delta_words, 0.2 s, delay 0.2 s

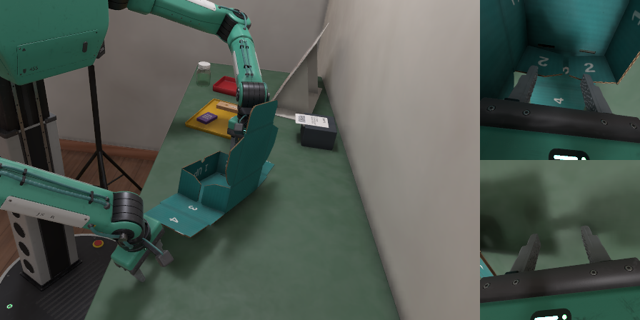R -129 700 618, 15 94 31, -43 35 -83, 60. L 85 648 1019, 1 100 -1, -87 1 50, 63. Base. Camera 731, 6 54 84, 99 -11 0

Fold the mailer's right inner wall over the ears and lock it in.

R right 10 away 19 L left 1 down 5 away 1 tipleft 1 close 1 B500500500
